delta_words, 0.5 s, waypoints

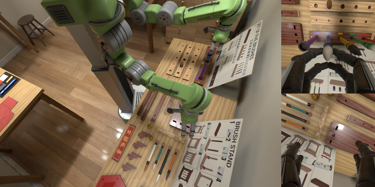R 118 688 211, 0 100 0, 7 0 100, 126, tips 18 -74 147, 18 74 147, -18 74 147, -18 -74 147. L 338 654 609, 0 100 -2, 45 1 89, 15, tips 18 14 145, 18 -17 146, -18 -4 141, -18 5 141. Base. Camera 866, -13 87 48, 99 15 0

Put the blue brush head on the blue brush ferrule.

R right 0i500500500m500500500r500500500 L down 16 near 1 tipaway 1 tipleft 2 close 15t500467480i500547467m500532476r500467475 B500500500
